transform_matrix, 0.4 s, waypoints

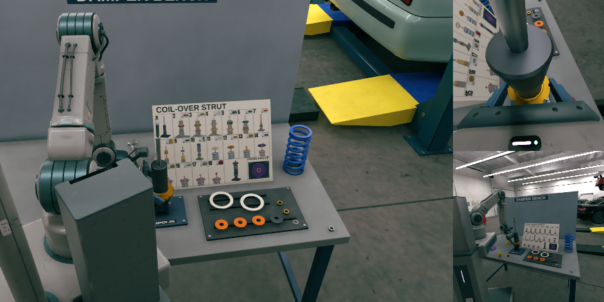R 231 -309 106, -37 -60 -71, -85 53 0, 85. Base. Camera -647 177 1053, 60 -51 -62, -61 -79 6
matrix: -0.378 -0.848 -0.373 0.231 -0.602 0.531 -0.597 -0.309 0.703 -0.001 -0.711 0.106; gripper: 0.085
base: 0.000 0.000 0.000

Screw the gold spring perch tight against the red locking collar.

matrix: -0.543 -0.646 -0.536 0.231 -0.459 0.763 -0.455 -0.310 0.703 -0.001 -0.711 0.106; gripper: 0.076
